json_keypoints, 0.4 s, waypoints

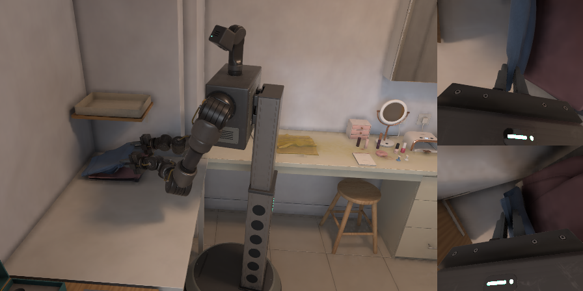R 664 -186 119, 97 -3 -24, -24 1 -97, 12. L 625 12 119, 96 -15 -24, -24 4 -97, 13. Base. Camera -226 1447 1062, 20 -87 -46, -97 -24 3
{"right": {"points": [548.1, -183.1, 148.3, 668.3, -186.3, 134.9, 660.6, -186.1, 103.9]}, "left": {"points": [509.8, 29.7, 148.6, 620.8, 12.7, 103.3, 628.9, 11.5, 135.7]}, "base": [0.0, 0.0, 0.000]}

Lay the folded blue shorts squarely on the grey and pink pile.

{"right": {"points": [523.9, -187.9, 132.3, 642.9, -191.8, 112.5, 635.6, -191.5, 86.5]}, "left": {"points": [485.1, 25.3, 132.9, 595.2, 8.3, 86.3, 602.8, 7.1, 112.7]}}
